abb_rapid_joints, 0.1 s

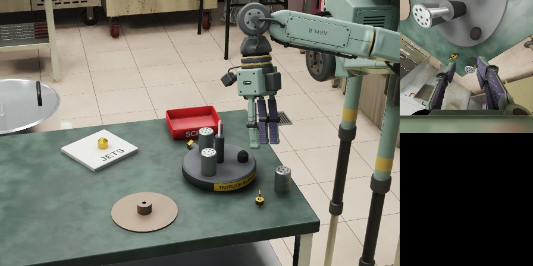R joints -108 111 69 113 84 106 35, 497 377 107, -4 37 -93, -67 -70 -25, 46. Torso joints 547. Base. Camera 784 1562 803, -11 -86 -49, -99 13 0
MoveAbsJ [-107.9,111.1,68.7,112.9,83.7,105.8,35.1], vmax, fine, tool0;
g_MoveTo 45.8;
Set_torso [546.5];
Set_base [0.0,0.0,0.0];

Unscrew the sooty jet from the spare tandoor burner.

MoveAbsJ [-106.0,109.3,67.6,109.6,80.6,107.4,63.6], vmax, fine, tool0;
